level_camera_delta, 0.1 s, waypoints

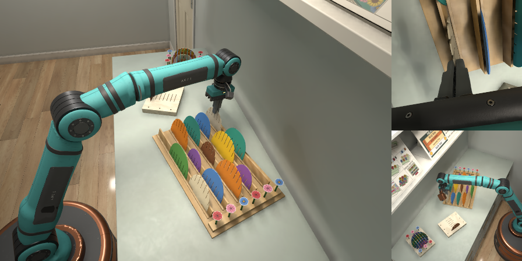R 101 692 811, -11 99 -6, -87 -13 -48, 1. Base. Camera 792, 1 71 70, 100 -2 0

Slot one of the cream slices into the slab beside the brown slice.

R500440510500500500499 B500499500
